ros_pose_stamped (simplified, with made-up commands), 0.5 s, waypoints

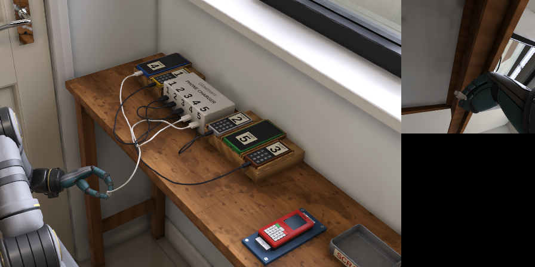R 333 210 685, 38 -86 -35, 80 11 59, 9, tips 13 29 105, 18 51 105, 4 51 106. Base. Camera -150 -768 1689, 50 63 -60, 80 -59 5
pose: {position: {x: 0.3333, y: 0.2105, z: 0.6848}, orientation: {x: 0.654, y: 0.499, z: -0.132, w: 0.554}}
gripper: {position: 0.0093}
thumb: {thumb_x: 0.0129, thumb_y: 0.0291, thumb_z: 0.1048}
index: {index_x: 0.0182, index_y: 0.0514, index_z: 0.1055}
middle: {middle_x: 0.0039, middle_y: 0.0506, middle_z: 0.1055}
base: {forward: 0.0000, left: 0.0000, turn_left: 0.000}

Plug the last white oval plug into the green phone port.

pose: {position: {x: 0.3273, y: 0.2205, z: 0.6978}, orientation: {x: 0.707, y: 0.489, z: -0.104, w: 0.499}}
gripper: {position: 0.0058}
thumb: {thumb_x: 0.0130, thumb_y: 0.0317, thumb_z: 0.1035}
index: {index_x: 0.0181, index_y: 0.0503, index_z: 0.1051}
middle: {middle_x: 0.0029, middle_y: 0.0495, middle_z: 0.1054}
base: {forward: -0.0001, left: -0.0001, turn_left: 0.000}
